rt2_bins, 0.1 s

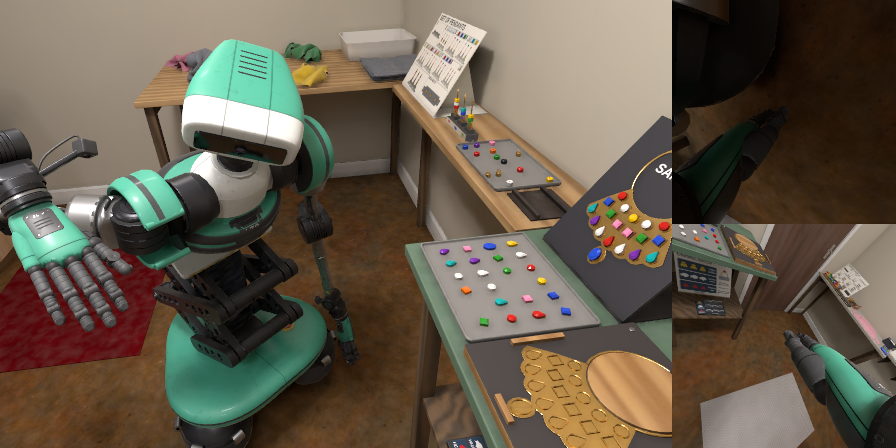R 342 -377 920, 0 1 -100, 100 0 0, 30, tips 55 104 74, 27 143 97, 5 153 102, -18 145 97, -40 123 85. L 168 399 67, 26 74 -62, -23 67 70, 34, tips 60 -100 76, 29 -143 97, 2 -155 100, -19 -146 97, -43 -123 84. Base. Camera 942 -469 1334, -59 59 -55, 73 69 -4

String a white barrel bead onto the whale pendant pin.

0 128 128 128 128 128 128 177 128 128 128 128 128 128 128 128 128 128 128 128 128 128 128 128 128 128 128 128 128 177 128 128 128 128 127 127 129 130 130 128 128 128 128 128 128 128 128 128
